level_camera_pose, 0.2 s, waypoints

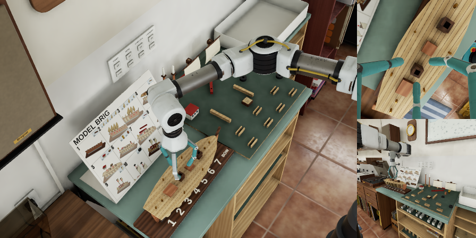R -60 1134 740, 5 100 0, 81 -4 -58, 54, tips 0 -34 199, 29 17 199, -28 17 200. Base. Camera 2112, -4 76 64, 100 6 0
R485784435505600500581496442054t500500500i500500500m500500500 B500500500

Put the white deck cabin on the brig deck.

R487782448505600500579496439062t500496500i503502500m496502500
